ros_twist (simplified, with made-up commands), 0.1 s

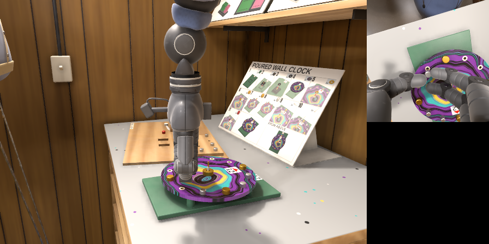R 551 -289 73, 1 3 -100, 31 95 3, 2, tips 0 -14 159, 15 14 161, -15 8 158. Camera 384 -804 337, 29 92 -27, 95 -30 0

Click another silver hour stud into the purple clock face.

twist: {linear: {x: 0.002, y: -0.003, z: -0.010}, angular: {x: -0.02, y: -0.03, z: -0.02}}
gripper: {position: 0.000}
thumb: {thumb_x: 0.000, thumb_y: 0.000, thumb_z: 0.000}
index: {index_x: 0.000, index_y: 0.000, index_z: 0.000}
middle: {middle_x: 0.000, middle_y: 0.000, middle_z: 0.000}
